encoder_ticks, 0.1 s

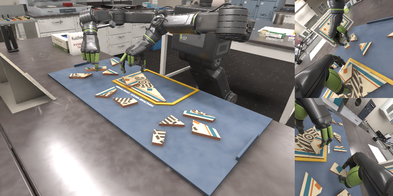R joints 89 36 -83 75 104 -63 -29, 588 -128 77, 1 1 -100, 45 89 1, 11, tips 15 29 124, 15 65 125, 6 45 62, -10 42 56, -22 41 51. L joints 104 23 -101 114 59 -69 78, 465 -14 73, 7 0 -100, -93 36 -7, 69, tips 15 -6 124, 23 -89 126, 6 -90 125, -10 -40 66, -21 -40 59. Torso joints 401. Base. Camera 951 663 399, -56 -66 -49, -77 63 2
3065,2462,1109,2897,3235,1336,1721,11,15,29,124,15,65,125,6,45,62,-10,42,56,-22,41,51,3230,2314,904,3348,2716,1258,2938,69,15,-6,124,23,-89,126,6,-90,125,-10,-40,66,-21,-40,59,401,0,0,2048

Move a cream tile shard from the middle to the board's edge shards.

3073,2523,1084,2990,3173,1376,1870,0,16,41,121,17,52,122,6,45,62,-11,42,56,-21,41,52,3223,2327,895,3294,2749,1294,2887,67,15,-7,124,23,-90,126,6,-89,125,-10,-40,67,-21,-40,59,401,0,0,2048
